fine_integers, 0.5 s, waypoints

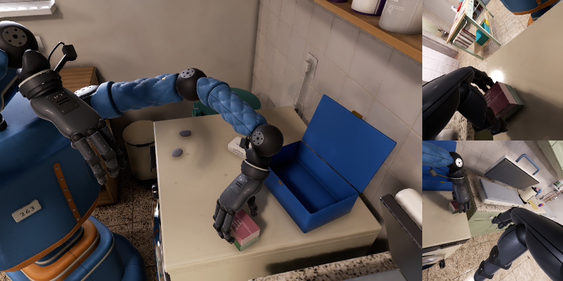R 430 46 1143, 0 0 -100, 100 0 0, 96, tips 17 -13 122, 29 106 124, 6 107 125, -18 107 121. L 657 221 899, 25 -2 -97, 40 91 9, 73, tips 17 -2 123, 28 -91 125, 6 -91 124, -17 -92 121. Camera 841 -169 1516, -43 64 -64, 83 56 0
42986,4626,114311,-22212,-22207,49,9600,1682,-1268,12194,2905,10594,12350,560,10698,12462,-1797,10677,12109,65733,22079,89948,6016,28233,501,7331,1677,-160,12341,2764,-9135,12463,560,-9148,12428,-1660,-9167,12137

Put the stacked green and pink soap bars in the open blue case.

43029,4613,114296,-22211,-22209,27,9600,1682,-1267,12195,2905,10593,12350,560,10697,12462,-1797,10676,12109,65749,22100,88014,6097,28958,-112,7343,1688,-171,12344,2781,-9155,12462,560,-9170,12429,-1671,-9189,12136
